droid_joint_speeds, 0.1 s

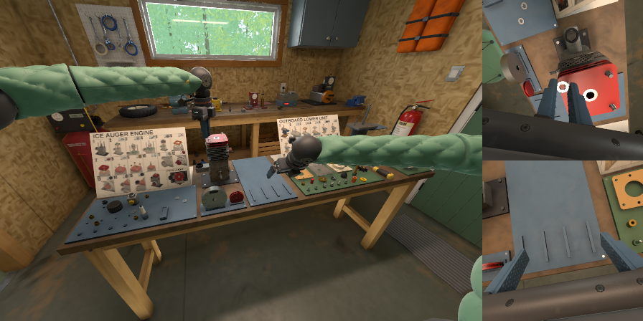R joints 114 74 -114 136 -119 70 -111, 647 -339 125, 57 -1 -82, -1 -100 0, 106. L joints 111 19 -99 84 -70 90 -57, 822 -54 266, -1 0 -100, 86 -51 -1, 17. Torso joints 523. Base. Camera 149 -28 517, 83 -22 -50, -26 -97 0

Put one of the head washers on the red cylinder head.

[0.00, 0.00, 0.00, 0.00, 0.00, 0.00, 0.00, 0.04, -0.02, -0.06, 0.00, -0.06, -0.01, 0.00, 0.00, 0.90, 0.000, 0.000, 0.000, 0.00]
